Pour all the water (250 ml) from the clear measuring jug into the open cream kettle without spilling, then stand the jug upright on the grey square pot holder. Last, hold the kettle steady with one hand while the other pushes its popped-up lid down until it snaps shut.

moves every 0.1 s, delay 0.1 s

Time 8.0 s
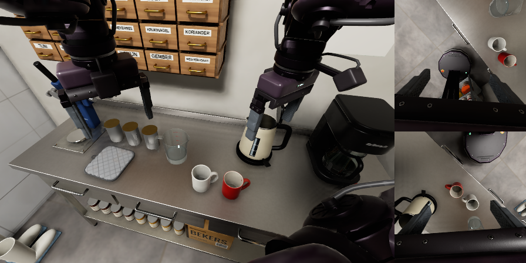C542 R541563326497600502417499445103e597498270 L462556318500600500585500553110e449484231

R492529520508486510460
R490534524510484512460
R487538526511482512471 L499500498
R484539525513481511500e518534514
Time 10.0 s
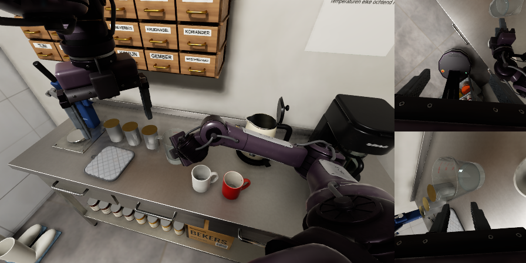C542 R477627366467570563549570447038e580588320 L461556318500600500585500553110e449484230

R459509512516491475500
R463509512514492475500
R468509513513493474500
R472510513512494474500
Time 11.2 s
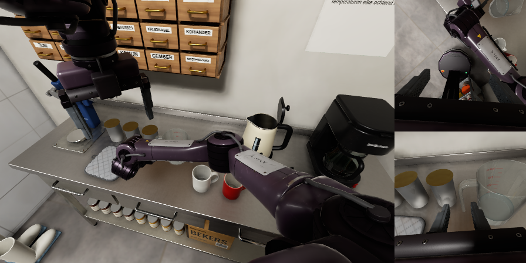C542 R449640382512547587599501485038e520584325 L462556318500600500585500553110e450484230

hold
R501499499
hold
R501499501
R502501504500499500500
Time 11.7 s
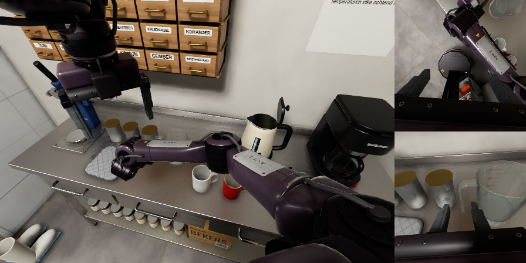C542 R449641382513547588599500485038e519584324 L462556318500600500585500553110e450484230

R503503509
R504506514500499500500
R505508518
R505509519
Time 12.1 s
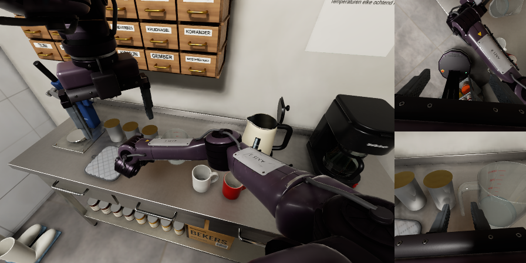C542 R450643387512547588599500486038e519581325 L462556318500600500585500553110e450484231

R503509517
R503507515
R502505512
R501504507
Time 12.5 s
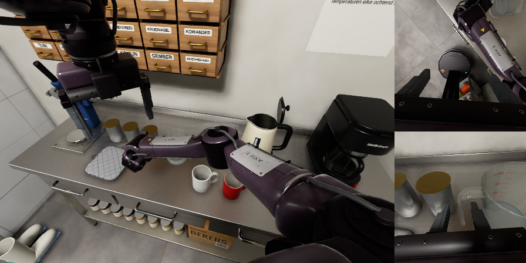C542 R451647395512547588599500486038e517579325 L462556318500600500585500553110e450484230

R501502503
R502500501 L500499498
hold
hold
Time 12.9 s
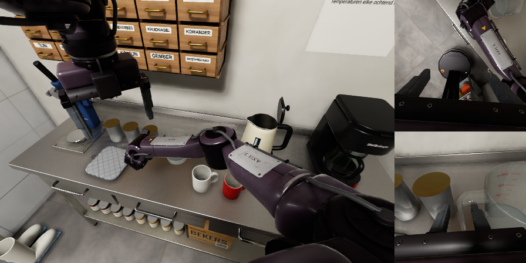C542 R451648398512547588599500487038e516579325 L462556318500600500585500553110e450484230

R500499498500500500462
hold
hold
hold
hold
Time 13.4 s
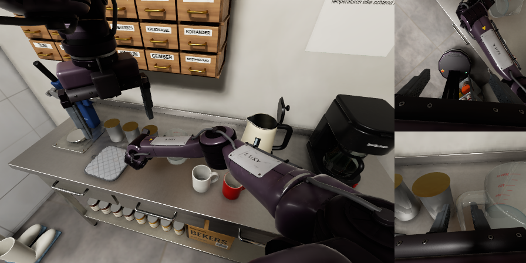C542 R451648398512547588599500487024e516579325 L462556318500600500585500553110e450484230

hold
hold
hold
R500498498
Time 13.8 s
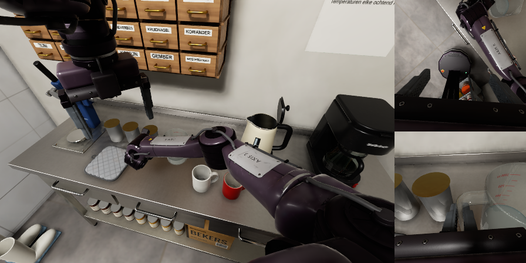C542 R452648398513547588599499487010e516579325 L462556318500600500585500553110e450484231

R500495498
R500490499500500502500
R500484499
R501479499
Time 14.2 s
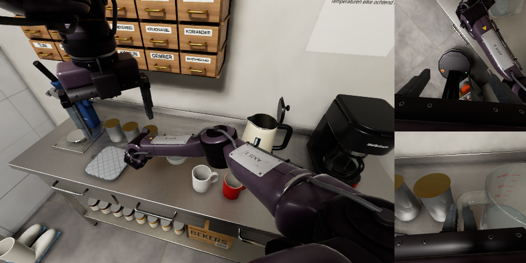C542 R451647398511547587599501487010e517579325 L462556318500600500585500553110e450484230

R501477498
R501480497
R501486497
R501491499
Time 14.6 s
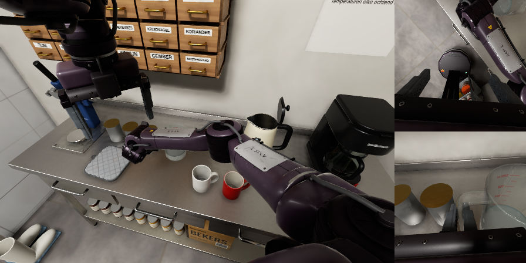C542 R451639398511547587599501487010e520576327 L462556317500600500585500553110e450484230

hold
hold
R500498497500500498500
hold
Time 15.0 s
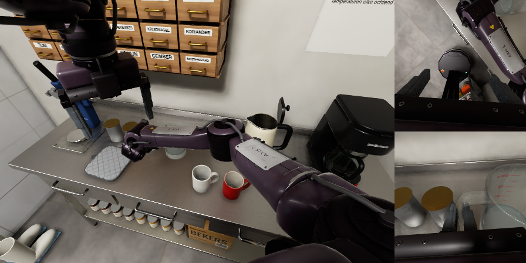C542 R452637398511547587599501487010e520576328 L462556318500600500585500553110e450484230

hold
hold
hold
R501497497
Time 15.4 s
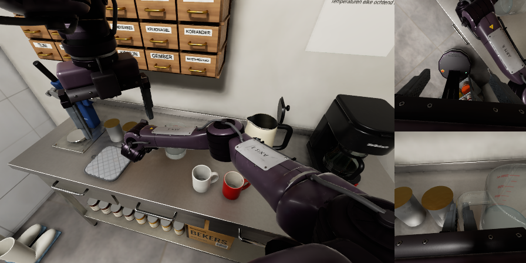C542 R452637398511547587599501487010e520576328 L462556318500600500585500553110e450484230

R501497496500500498500
hold
hold
hold
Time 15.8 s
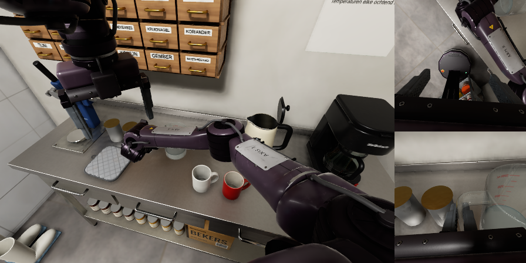C542 R452637398512547587599500487010e520576328 L462556318500600500585500553110e450484230

R505495499501500500500
R510491499501500501500
R517486500501499502500
R522482500501499504500
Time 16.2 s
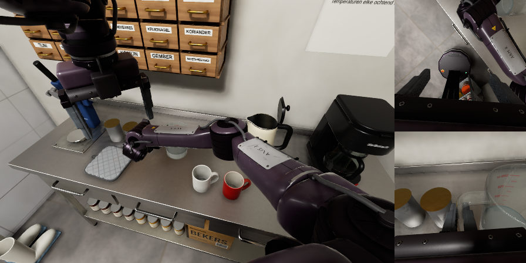C542 R454636398511547588599502487010e523575329 L462556318500600500585500553110e450484230

R530478502501499506500
R535474502502499507500
R538471502502499508500
R539471501502499509500
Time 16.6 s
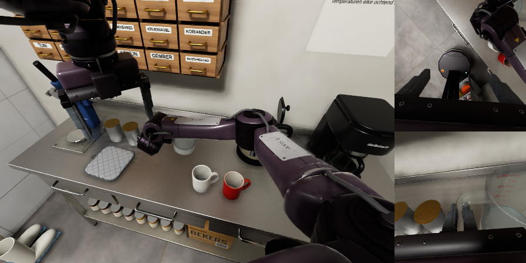C542 R466627399504546589599512489010e541572334 L462556317500600500585500553110e450484230

R540470502502498510500
R539470501502497510500e554472495
R539469501501497510500e554473490
R539470501501498510500e553478483
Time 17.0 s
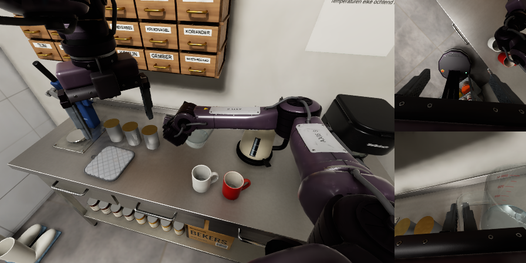C542 R483615401494544590595529492010e566562334 L462556317500600500585500553110e450484230

R539470501501498510500e553484476 Le501502504
R539470501501497511500e550490471
R539470501501497511500e547495467
R539469501501497511500
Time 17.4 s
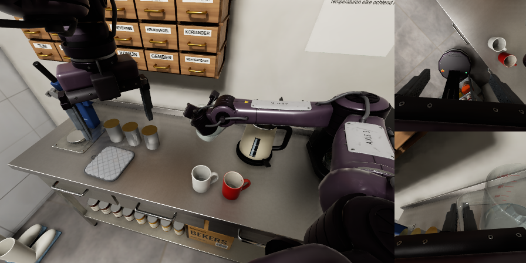C542 R500603402483542589589546496010e590555324 L462556317500600500585500553110e449484230

R537470501501496510500
R535471501501497510500
R530476500501498508500
R524480500500498506500
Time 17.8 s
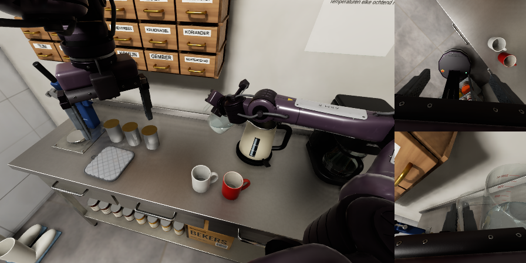C542 R516591404471537588579561500010e607554308 L461556318500600500585500553110e449484230

R516486500500498504500
R510490499501499503500
R505494498
R502496498500500500500
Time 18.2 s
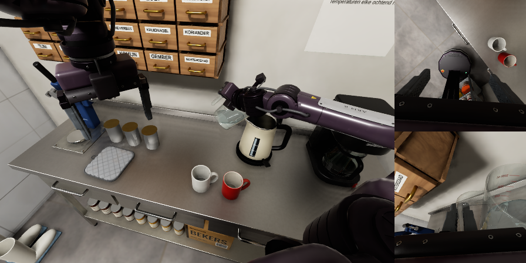C542 R524585405466535587574567502010e612554300 L461556318500600500585500553110e449484230

hold
hold
hold
hold
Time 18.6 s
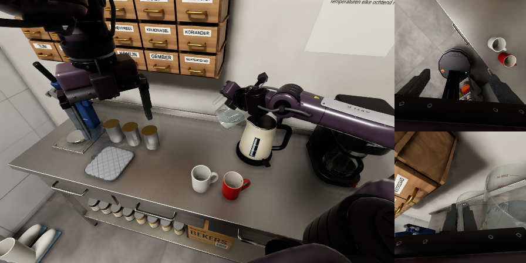C542 R525584405465535587574568502010e613554299 L461556318500600500585500553110e449484230

R499498498
R498498498
hold
hold
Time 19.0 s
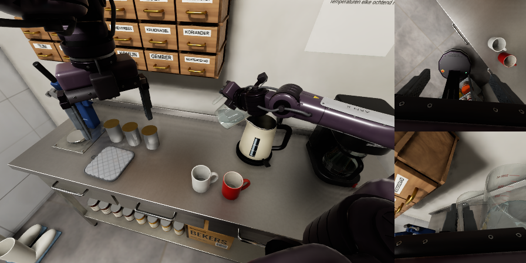C542 R525584405465535587574568502010e612554299 L461556318500600500585500553110e449484230

hold
R502497498501500502500
R505495498501500503500
R509492497500500505500
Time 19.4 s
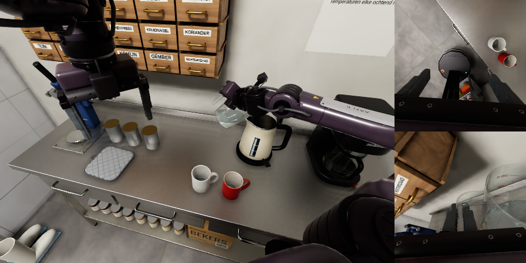C542 R525584405465534587573569502010e613554299 L461556318500600500585500553110e449484230

R513489498500500508500e506504488
R515488498500500509500e506505487
R516488498501500510500
R514489498501500510500
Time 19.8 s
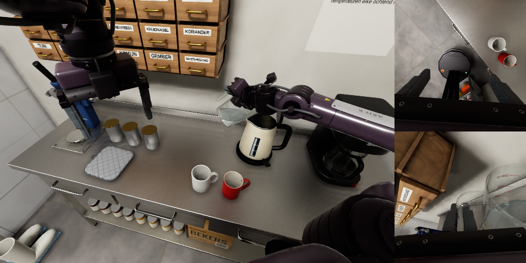C542 R530581405461531587564577502010e615555294 L461556318500600500585500553110e449484230

R512491498500500508500
R509491498500500507500
R508492498500500506500
R507494498500501506500
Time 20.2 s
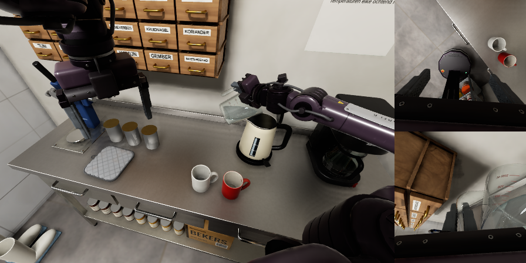C542 R535577405457525587553585502010e618556288 L461556318500600500585500553110e449484230

R507494498501501506500
R506495498501500505500
R506495498500500505500
R506494498500500506500
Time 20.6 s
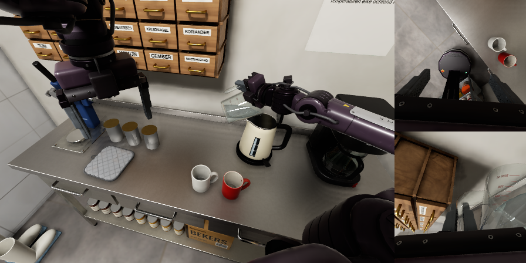C542 R539575405455521587545589502010e619556285 L461556318500600500585500553110e449484230

R507494498500500506500
R506495498500500505500
R506495498501500505500
R506494498501500505500
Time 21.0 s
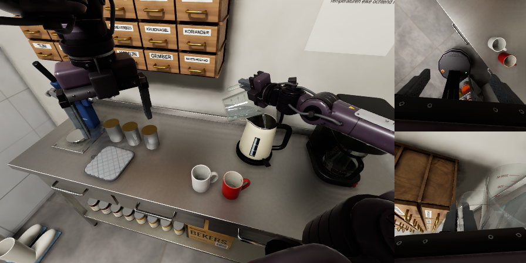C542 R542574405454517587537593501010e619556283 L461556318500600500585500553110e449484230

R507494498500500506500
R506494498500500506500
R506495498500500505500
R507495498500500505500e500505498
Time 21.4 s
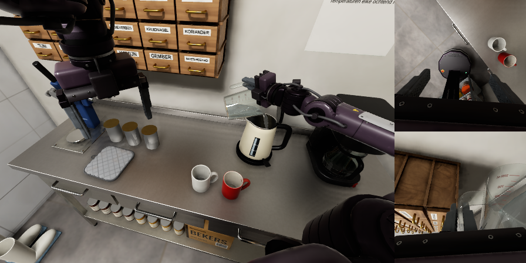C542 R545572405452513587528596501010e620557281 L461556318500600500585500553110e449484230

R507496498500500506500
R506495498501500506500
R507496498501500506500
R508496498500500506500
